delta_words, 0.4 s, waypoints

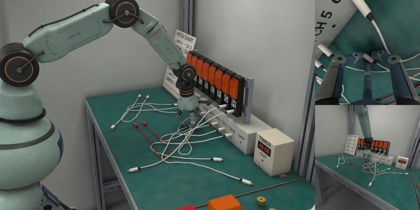R 131 664 1319, 14 98 11, -77 18 -62, 24, tips 0 -21 147, 17 10 147, -17 10 147. Base. Camera 681, -1 40 92, 100 2 0

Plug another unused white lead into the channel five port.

R left 5 up 12 near 5 open 1t500501499i500501500m500500500
